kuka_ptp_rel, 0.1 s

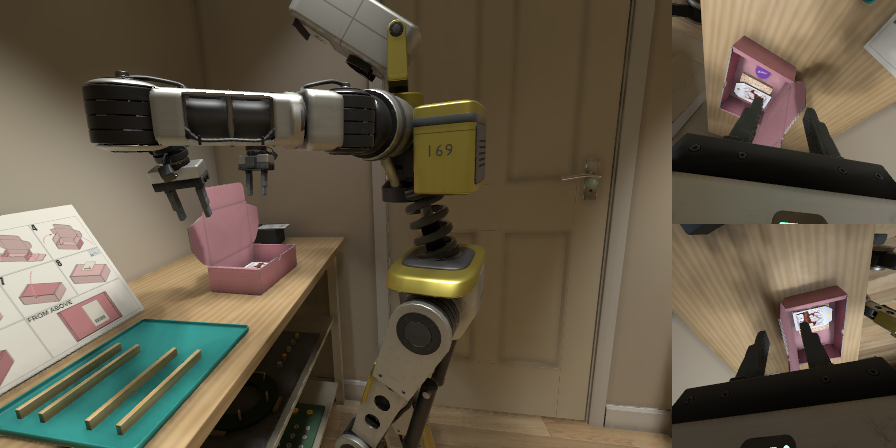R joints 100 16 -100 50 112 -87 -71, 583 -114 1037, -4 17 -98, -97 -23 0, 40. L joints 94 56 -89 99 103 -76 -17, 476 209 1028, 10 -32 -94, 86 50 -8, 52. Torso joints 438. Base. Camera -211 703 1141, 50 -84 -20, -86 -50 -6

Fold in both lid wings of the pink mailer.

R: PTP_REL {A1 0.02, A2 0.09, A3 0.00, A4 0.14, A5 0.00, A6 0.03, A7 0.04}
L: PTP_REL {A1 -0.87, A2 -0.06, A3 0.97, A4 -2.39, A5 1.18, A6 -0.05, A7 -6.97}
